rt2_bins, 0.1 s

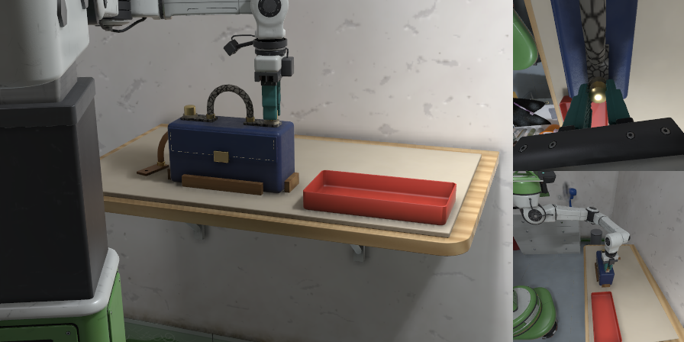R 652 -338 176, 0 0 -100, 96 -27 0, 24. Base. Camera -962 -239 595, 95 -4 -32, -5 -100 -3

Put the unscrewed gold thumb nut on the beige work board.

0 128 128 128 128 128 169 254 128 128 128
